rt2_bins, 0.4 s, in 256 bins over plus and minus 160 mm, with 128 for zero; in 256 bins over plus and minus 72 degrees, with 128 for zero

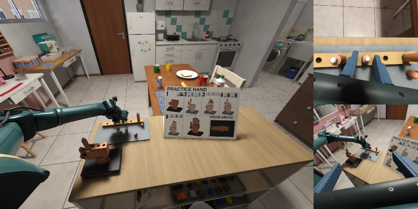R 299 -150 516, 42 84 -35, 90 -43 3, 110. L 579 409 53, 50 12 -86, 23 -97 0, 33. Base. Camera 112 27 582, 77 25 -59, 31 -95 0

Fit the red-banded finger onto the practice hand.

0 128 128 128 128 128 128 0 128 128 125 128 128 128 255 128 128 128
